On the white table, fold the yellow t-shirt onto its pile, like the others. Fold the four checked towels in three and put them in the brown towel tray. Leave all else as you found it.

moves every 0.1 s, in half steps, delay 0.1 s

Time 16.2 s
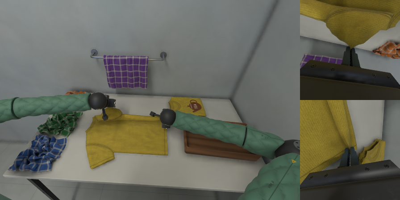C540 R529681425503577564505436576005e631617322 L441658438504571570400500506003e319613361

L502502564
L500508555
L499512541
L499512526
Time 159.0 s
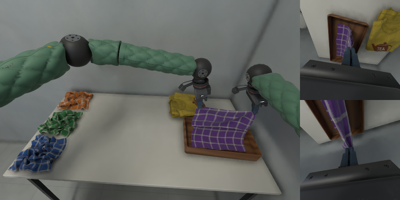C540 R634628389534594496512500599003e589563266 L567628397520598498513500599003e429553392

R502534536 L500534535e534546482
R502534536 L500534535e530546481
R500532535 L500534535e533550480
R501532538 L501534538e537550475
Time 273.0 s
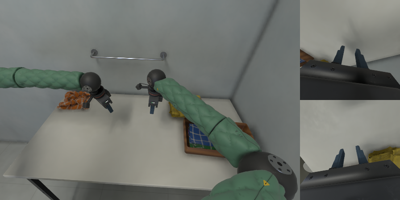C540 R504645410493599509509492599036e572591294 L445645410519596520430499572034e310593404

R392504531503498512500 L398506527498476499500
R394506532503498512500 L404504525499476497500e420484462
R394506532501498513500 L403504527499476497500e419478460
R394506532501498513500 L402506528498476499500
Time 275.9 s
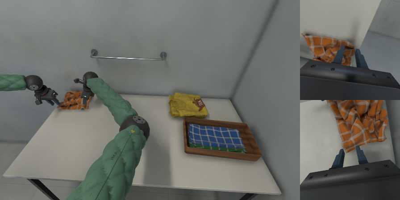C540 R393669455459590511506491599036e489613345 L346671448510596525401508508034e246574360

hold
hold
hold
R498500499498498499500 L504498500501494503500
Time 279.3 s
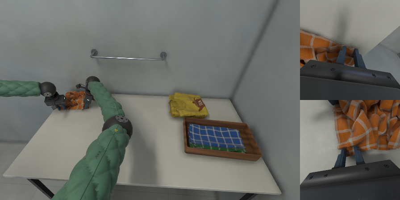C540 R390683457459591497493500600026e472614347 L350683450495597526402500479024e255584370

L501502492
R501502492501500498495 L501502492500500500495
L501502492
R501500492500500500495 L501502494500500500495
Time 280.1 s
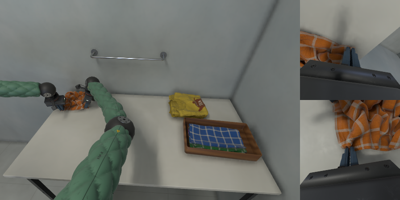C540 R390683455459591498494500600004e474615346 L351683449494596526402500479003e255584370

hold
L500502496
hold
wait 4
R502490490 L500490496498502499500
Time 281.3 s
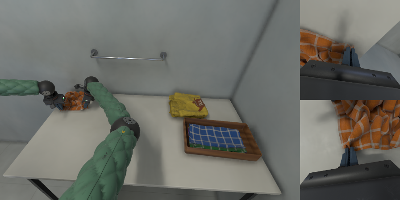C540 R391680453460591500496498600003e481615345 L350680448496597523402501481003e254582368

R505436469510510498500 L500434496487508494500
R508424468510510498500 L499422497488508492500
R509416469507510499500 L500416496488510492500
R512412468505506498500 L500410491494508495500
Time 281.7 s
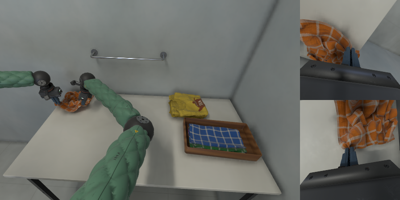C540 R392666447462592509503491600003e494611344 L350666448502599514401504487003e251578366

R513408471505502498500 L498408484501506498500
R512410473504500500500 L496410479505506498500
R516410474504500500500e518472504 L497410472505506498500
R515408476 L497408472505506498500
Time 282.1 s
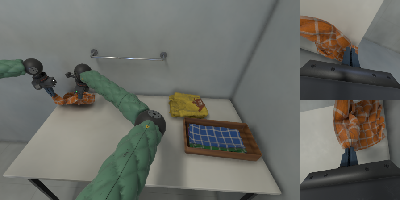C540 R394648441463592514506487599003e504603344 L350648445506599513401507492003e247572362

R517408477503500499500 L499408473503506499500
R518410480504500500500 L500412476503506499500
R519408482505500498500 L501408478505506498500
R520406485 L502406481505506498500
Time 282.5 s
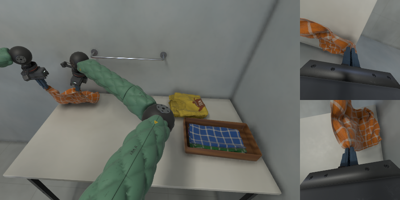C540 R398629437464592517506484599003e511595343 L349629440507598516400508497003e243567356

R518408484503500499500 L505408485504504500500
R521410487503500497500 L510408487504504500500
R521408487503500497500 L515410487504506500500
R524406486505500498500 L519408487504506500500
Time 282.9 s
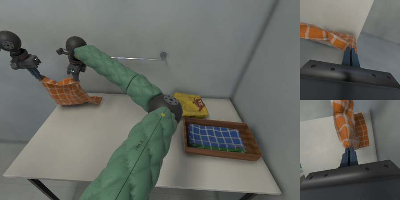C540 R402610434465592520506481598003e516584344 L350610437509598519400509501003e242565354

R525410487e506466501 L523410488504504502500
R532410488503500497500 L529410489504506500500
R539414491503500497500e498476505 L537412490504506500500e530500542
R551422494505500498500e518468493 L546424494506504501500
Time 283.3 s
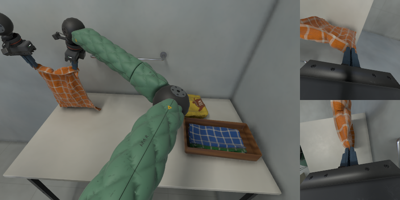C540 R407591432467592522505478597003e520574343 L354591435510597522401509506003e244564358

R564434500506500501500e533464486 L561432501506502501500
R578442506506500501500e536470483 L573444508504502500500
R582456513504500500500 L580454512504502500500
R585462516504500500500 L585462516504500500500
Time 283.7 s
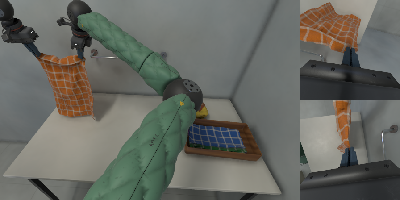C540 R420577432467591526505474597003e528568339 L366577436510596525401508508003e254565370

R582468517504500500500 L584468518504498500500e575502573
R584474518504500500500 L584474518504500500500
R587478517504500500500 L587478517504500500500
R589486518 L589486518504500500500
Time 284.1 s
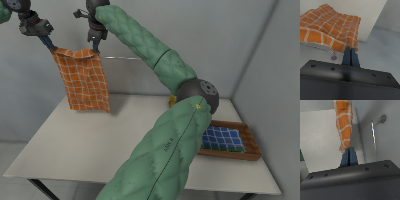C540 R438570437468590529505471596003e536565334 L384570440510595528401508508003e269565385

R590490518503500499500 L592490519504500500500
R590496520503500499500 L590496518
R592498519503502499500 L590498518503500499500
R588498519503500499500e508506497 L588496519e581500545
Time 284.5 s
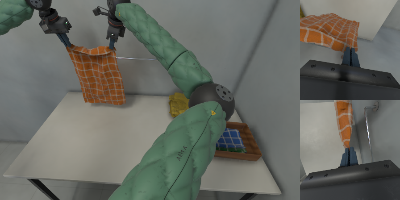C540 R458569441468590530505470595003e544564328 L404569444510595530401508508003e287566397

R588496519503500499500 L588496519503500499500
R588496519 L590496520
R590498520 L591498521503500499500
R591500521502500501500 L589502522504500500500
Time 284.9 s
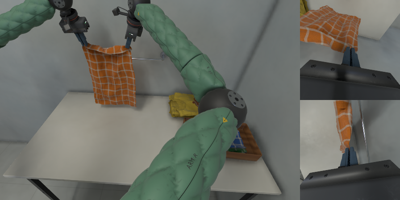C540 R476569446468589531505468595003e549565324 L423569449510595531401508508003e304565405

R589502522504500500500 L587502521
R581502521 L581500519
R570502516 L571500517
R560500513 L560502513e565496516
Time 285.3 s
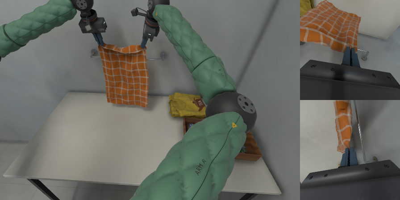C540 R495570451468589533505467594003e553565321 L441570454510594532401508508003e321565411

R548500510 L548500510503500499500e556498512
R536500507 L538498508e544504509
R528500506 L531502505
R516498503 L516498503
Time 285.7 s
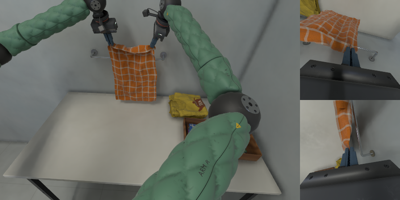C540 R506571454468589533505467594003e554565320 L453571457511594533401508508003e331564413

hold
hold
R500496496502500501500
hold
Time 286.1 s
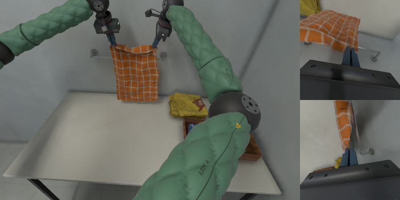C540 R508571455468589533505467594003e554564320 L455571458511594533401508509003e333564413

hold
hold
L502496496
hold
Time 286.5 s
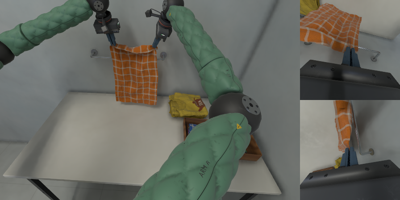C540 R508571455468589534505466594003e554565320 L455571458511594533401508509003e333564413

hold
hold
hold
hold
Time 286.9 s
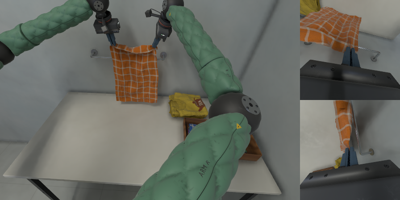C540 R508571455468589534505466594003e554565320 L455571458511594533401508509003e333564413

hold
hold
hold
hold
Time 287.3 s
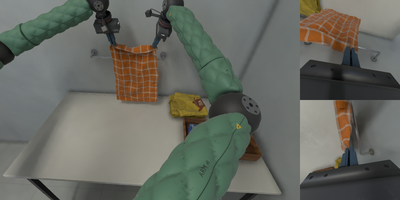C540 R508571455468589534505466594003e554565320 L455571458511594533401508509003e333564413

hold
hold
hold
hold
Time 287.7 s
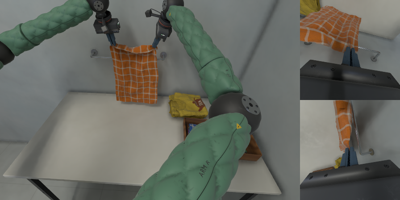C540 R508571455468589534505466594003e554565320 L455571458511594533401508509003e333564413

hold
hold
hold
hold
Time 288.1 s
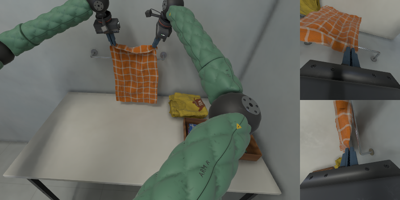C540 R508571455468589534505466594003e554565320 L455571458511594533401508509003e333564413

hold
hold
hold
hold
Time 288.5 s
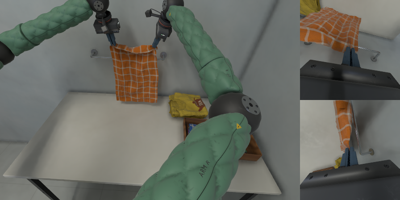C540 R508571455468589534505466594003e554565320 L455571458511594533401508509003e333564413

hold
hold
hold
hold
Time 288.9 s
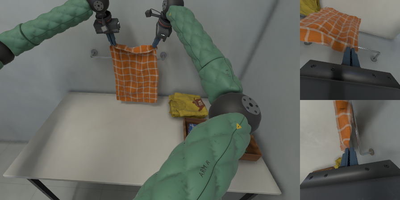C540 R508571455468589534505466594003e554565320 L455571458511594533401508509003e333564413

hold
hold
R500498496 L500498496
R502508495 L500508496
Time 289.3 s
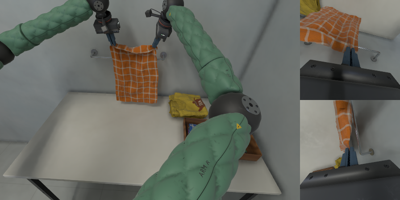C540 R508571455468589534505466594003e554565320 L455571458511594533401508509003e333564413

R506522496 L498522495
R509538495 L496536494502502501500
R508546488502500501500 L493546490
R503554473 L496554474
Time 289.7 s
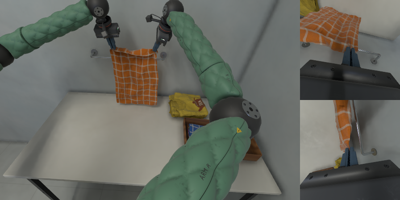C540 R509578454468589534505466594003e555568319 L454577457511593534401508509003e332567413

R502556457 L497556457
R500558441 L498558440e491536496
R500558432 L498558431e491530496
R497558429 L499558429
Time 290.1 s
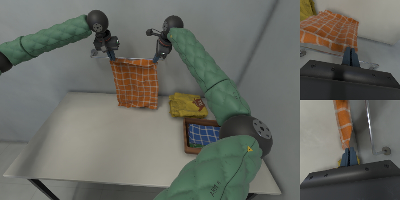C540 R509591445468588534505465594003e562577311 L453590448511593534401508509003e327574412

R496558430 L498560431
R498562431 L498560431
R498562431 L499562429
R499560429 L499560428
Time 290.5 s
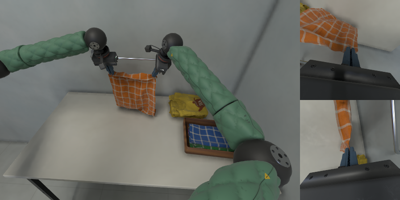C540 R508604430468588534505465594003e570586299 L452604434511593534401508509003e323580411

R497558429 L499556429
R497558429 L497558429e502532495
R498560427e517548448 L497560429e502532495
R499558429e516546450 L498558431e505534494
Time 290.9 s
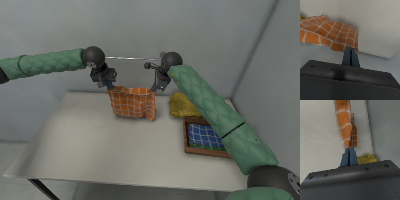C540 R507617416468588534505465594003e576594286 L451617419511593534401508509003e322587409

R498562431 L498560431e507538494
R497560433 L498560431e510542493
R495560432 L498560431e510540493
R497560433 L495562432e512540492
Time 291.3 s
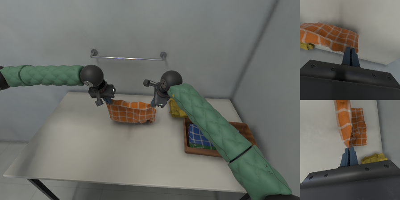C540 R507631401468588534505465594003e581602273 L451631404511593534401508509003e321594408

R497562433 L497562433e512542492
R497562433 L497564433e513544490
R497564433 L496564435e513542490
R496564435 L496562435
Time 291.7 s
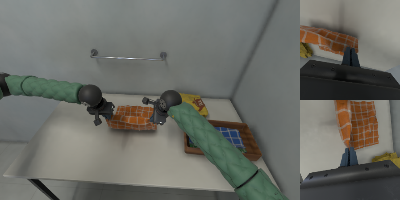C540 R506644387468588535505465594003e584608260 L450645390511593534401508509003e323602406

R495564437 L496562435
R496562435 L495564432
R496560435 L496562435
R495562432 L496562435e519544487
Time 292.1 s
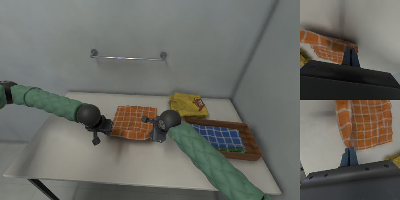C540 R505658374468588534505465594003e585613247 L449659376511593534401508509003e325612403

R495562432 L494560434e519542487
R495556437 L495556437e521544483
R496550439 L495552438e519544482
R495542447 L495542447e515536485
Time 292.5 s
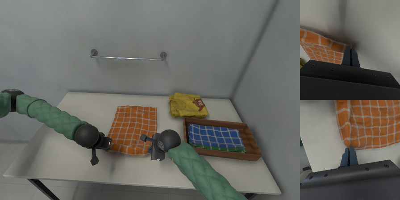C540 R504672360468588534505465594003e586616234 L448672363511593534401508509003e329622400

R496534455 L496534455e515530487
R497526463 L497528463e513524490
R497518472 L497520472
L498508486
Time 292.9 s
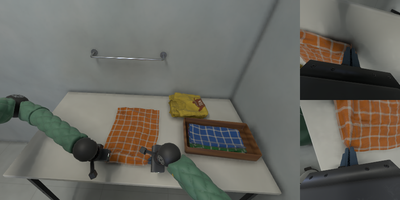C540 R504679351468588534505465594003e586617225 L448679354511593534401508509003e332629397

R498500495
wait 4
R497498501 L496498498
R495498502 L496500500
hold
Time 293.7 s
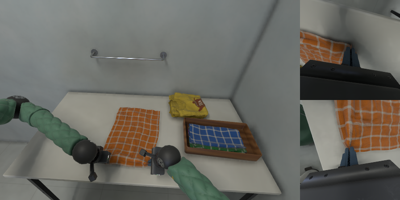C540 R504680350468588534505466594003e586617224 L448680353511593534401508509003e333630396

hold
hold
R498494495496500500519 L498494495496498500519
R497492492493500501500 L497490492491498500500
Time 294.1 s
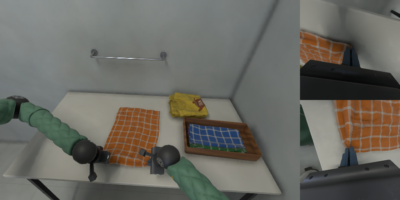C540 R503680350468588534505466594003e586617224 L447680353511594534401508509003e332630396

R498494495
R497496497496500498500 L497494497498500499522
R498488495496502494500 L498490495500506500500
R500478491495502491507 L497482492500512500526
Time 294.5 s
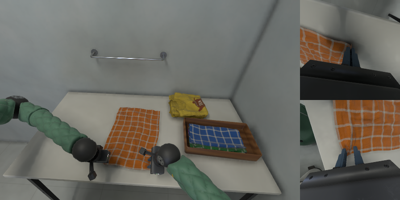C540 R503679349468590530505470595022e586617225 L447679352510595530401508509010e332630396

R500470489493502486500 L495472491500516500500
R500466491491502481505 L492464492499520502505
R501466494489504475500 L494464495501528503500e494462517
R503470499489504475500 L494470499500532504500
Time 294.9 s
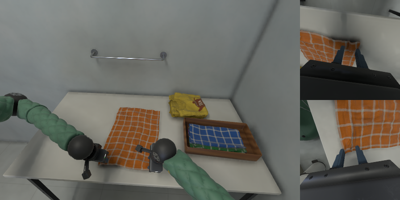C540 R504673347479594526504474597034e587614229 L446673350513595528403507522034e331627398

R503476503490504478500 L494478504498534504500
R502486510492502483500 L494488508498534504500
R502490516493502486500 L495490515501536503500
R504490521492502488503 L496492520501534503503
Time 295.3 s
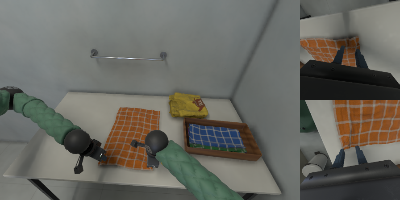C540 R505670348493598520503481598034e586613238 L446669352517595524411505546034e328619401

R504490526492502488500 L495492526499534502500e472458509
R505490528493502486504 L495490531498534504504
R505492533495502487500 L496490533498534504500
R504492535495502487500 L496494533499534502500
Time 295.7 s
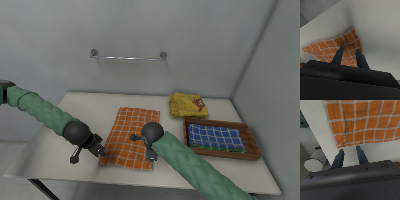C540 R506668354503599514503486599038e585613248 L445668358521596519426503567038e322611403

R504494535495502487500 L497494536501534503500
R503494532493502486500 L496494533501534503500
R504496530493502486503 L497496531498534504500
R501494531495502487500 L497496531498534504503e485468504
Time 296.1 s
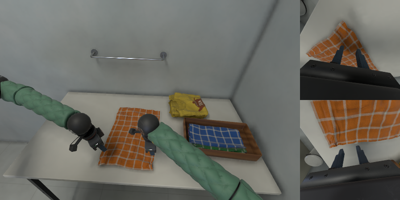C540 R508667362512599509503490599041e582613258 L445667365523596514445501583038e316604404

R502498529495502487500 L496498529501534503500e488472503
R502500529495502487500 L496500529501534503500e490476502
R500506529494502489500 L496506529500534504500
R500510529494502489500 L498508530500534504504
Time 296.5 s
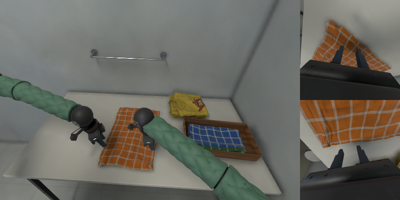C540 R508668369522598505504494600041e579612269 L444668372523597507468500595038e313598404

R500514529494502489500 L498514530499534502500
R500516529497502488500 L496516529499534502500
R500514524496502489500 L496516524501530503500
R501514518495500491500 L498514519501524503500
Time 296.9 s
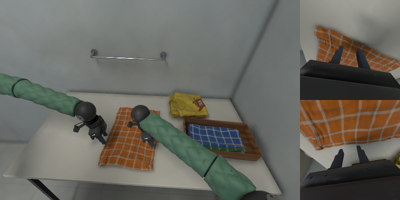C540 R508672375530595500506498600041e574613278 L444671379522598501493500600042e310595404

R503512512499500493500 L499512513501518503500
R502508510500500496500 L499508508501514503500
R500502504499500497500 L499502502
L501498498500502500500
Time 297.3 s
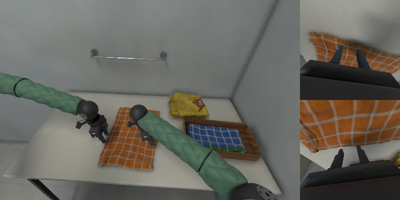C540 R509674379534594498506500600041e571613283 L443674382520598499505500600042e310594404

hold
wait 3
R502498495 L503496497
hold
R502498496
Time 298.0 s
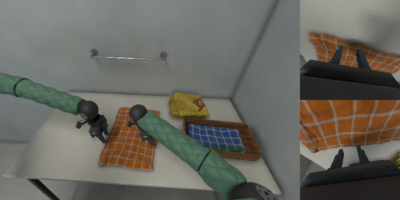C540 R509674378534594498506500600041e571613283 L443674382521598499506500600042e311594404

R501498498
hold
L502498496
R501504494500504500500 L503504497500502500500
R500510489500506500500 L505510498500504500500e515502505
R500514485500506500500 L509514500500506500500
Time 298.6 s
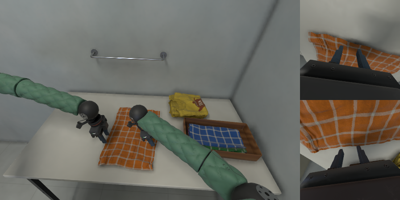C540 R509675378534594498507500600041e571614283 L444675382521598498506500600042e311595404

R501516483500508500500 L511518500500508500500
R502518481502508501500 L510522498500510500500
R501518483502508501500 L510520498500508500500
R500516485500508500500 L509516500502508501500
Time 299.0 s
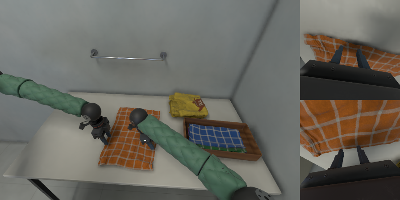C540 R509679375534594496512500599041e571616281 L446679382521598497512501599042e314596405

R499512488500506500500 L509512500
R499504493 L505504498501502498500
hold
hold
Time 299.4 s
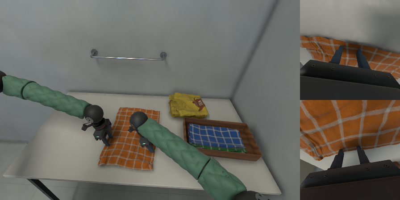C540 R509682373534594495516500599041e571618280 L447682382521598497516500599042e316597405

hold
R501498498 L501498498
R501500498 L501500498
R501502498 L501502498
R501502498 L499504497
